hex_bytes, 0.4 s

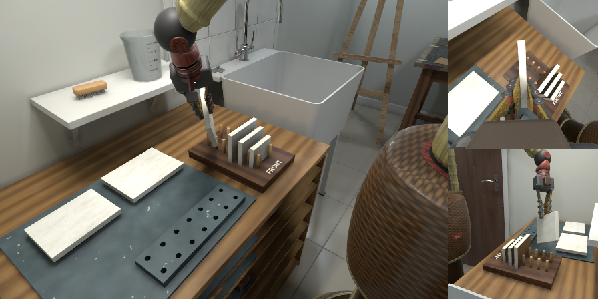R -58 350 716, 13 85 51, 98 -20 7, 15. Base. Camera 1310, 0 56 83, 100 1 0

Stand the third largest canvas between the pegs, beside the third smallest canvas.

8F09A38967EB449D08FF4800800800
